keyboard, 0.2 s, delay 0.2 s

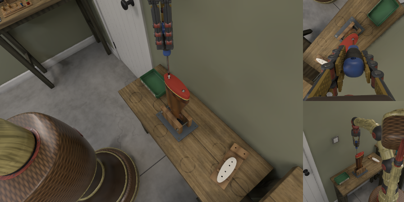R -3 308 381, 0 100 1, 13 -1 99, 30. Base. Camera 813, -12 86 51, 99 13 0

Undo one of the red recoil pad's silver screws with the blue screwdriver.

> s1 e24 x30
